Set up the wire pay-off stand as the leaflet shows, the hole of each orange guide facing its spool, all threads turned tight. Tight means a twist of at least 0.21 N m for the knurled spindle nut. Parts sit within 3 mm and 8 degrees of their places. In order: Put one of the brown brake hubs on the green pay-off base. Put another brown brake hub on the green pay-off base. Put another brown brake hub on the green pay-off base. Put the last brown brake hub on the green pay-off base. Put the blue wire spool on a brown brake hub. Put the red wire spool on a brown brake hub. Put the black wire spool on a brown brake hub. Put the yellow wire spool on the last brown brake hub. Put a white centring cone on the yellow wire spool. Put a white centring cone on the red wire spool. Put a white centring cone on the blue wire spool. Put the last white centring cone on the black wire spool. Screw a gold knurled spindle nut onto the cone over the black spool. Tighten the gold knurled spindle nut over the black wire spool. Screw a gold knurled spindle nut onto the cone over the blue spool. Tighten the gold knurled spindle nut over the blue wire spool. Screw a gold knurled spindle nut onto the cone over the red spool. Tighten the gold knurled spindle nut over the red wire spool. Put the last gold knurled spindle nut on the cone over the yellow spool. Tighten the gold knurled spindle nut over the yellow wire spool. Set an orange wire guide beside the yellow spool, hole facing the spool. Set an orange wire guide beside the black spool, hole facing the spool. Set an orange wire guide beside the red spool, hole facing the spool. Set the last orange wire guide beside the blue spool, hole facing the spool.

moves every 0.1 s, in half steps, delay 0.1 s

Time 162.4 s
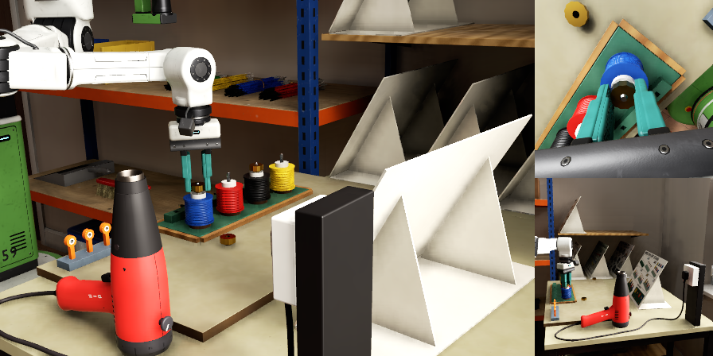C517 R463597562500600500400500495026e383531529

R498500500500616500500
R498500500500618500500e494508499
R498500500502618500500
R498500500502616500500
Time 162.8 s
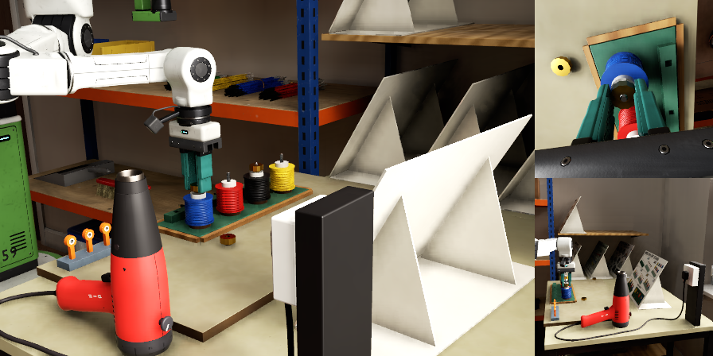C517 R463598562500600500430500572026e383534529

R498500500500616500500
R498500500500616500500e500514502
R498500500502616500500
R498500500502616500500
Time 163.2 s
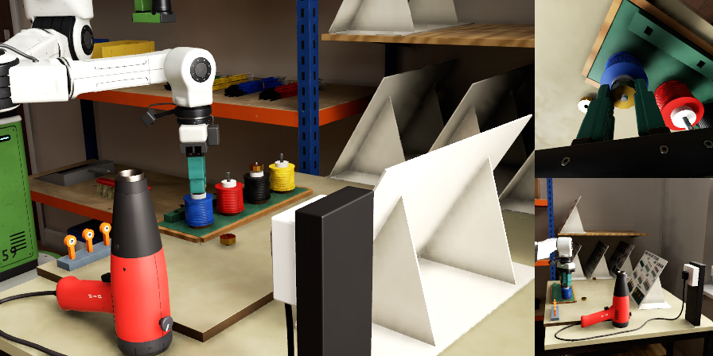C517 R463598562500600500507500600026e383538530

R498500500502616500500e498514502
R498500500500616500500
R498500500502616500500
R498500500502616500500
